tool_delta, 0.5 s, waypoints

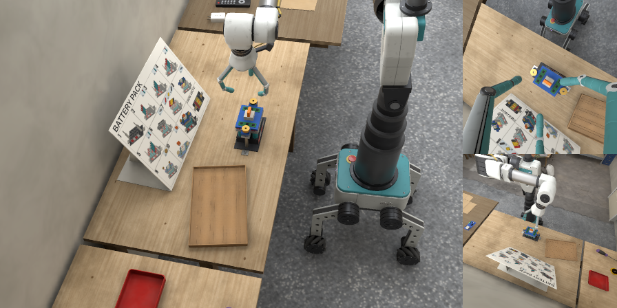R -17 1145 1154, 5 97 25, -21 26 -94, 87, tips 0 -50 208, 43 25 189, -43 25 189. Base. Camera 2176, -5 79 61, 100 6 0

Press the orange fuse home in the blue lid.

R500500500500501500588t500454491i540523510m461522510 B500500500
